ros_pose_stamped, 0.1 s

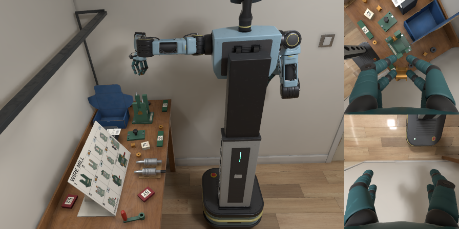R 291 -297 988, 0 1 -100, 0 100 1, 112, tips 19 -66 131, 19 66 131, -19 66 131, -19 -66 131. L 258 604 1146, -20 15 -97, 56 83 1, 18, tips 19 17 131, 19 -17 131, -19 -18 131, -19 18 131. Base. Camera -1239 259 1897, 80 9 -59, 4 -100 -8
right_pose: {position: {x: 0.2908, y: -0.2968, z: 0.9879}, orientation: {x: 0.000, y: -1.000, z: -0.004, w: 0.001}}
right_gripper: {position: 0.1117}
right_thumb: {thumb_x: 0.0186, thumb_y: -0.0659, thumb_z: 0.1312}
right_index: {index_x: 0.0186, index_y: 0.0657, index_z: 0.1312}
right_middle: {middle_x: -0.0186, middle_y: 0.0657, middle_z: 0.1312}
right_ring: {ring_x: -0.0186, ring_y: -0.0657, ring_z: 0.1312}
left_pose: {position: {x: 0.2575, y: 0.6040, z: 1.1462}, orientation: {x: -0.292, y: -0.948, z: -0.041, w: 0.118}}
left_gripper: {position: 0.0176}
left_thumb: {thumb_x: 0.0186, thumb_y: 0.0167, thumb_z: 0.1313}
left_index: {index_x: 0.0186, index_y: -0.0171, index_z: 0.1308}
left_middle: {middle_x: -0.0186, middle_y: -0.0177, middle_z: 0.1313}
left_ring: {ring_x: -0.0186, ring_y: 0.0180, ring_z: 0.1310}
base: {forward: 0.0000, left: 0.0000, turn_left: 0.000}

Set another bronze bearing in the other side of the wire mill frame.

right_pose: {position: {x: 0.2904, y: -0.2912, z: 0.9898}, orientation: {x: 0.000, y: -1.000, z: -0.001, w: 0.001}}
left_pose: {position: {x: 0.2566, y: 0.6104, z: 1.1427}, orientation: {x: -0.292, y: -0.949, z: -0.038, w: 0.117}}
left_gripper: {position: 0.0181}
left_thumb: {thumb_x: 0.0186, thumb_y: 0.0165, thumb_z: 0.1314}
left_index: {index_x: 0.0186, index_y: -0.0174, index_z: 0.1309}
left_middle: {middle_x: -0.0186, middle_y: -0.0032, middle_z: 0.1256}
left_ring: {ring_x: -0.0186, ring_y: 0.0037, ring_z: 0.1255}
base: {forward: -0.0023, left: -0.0075, turn_left: -0.016}
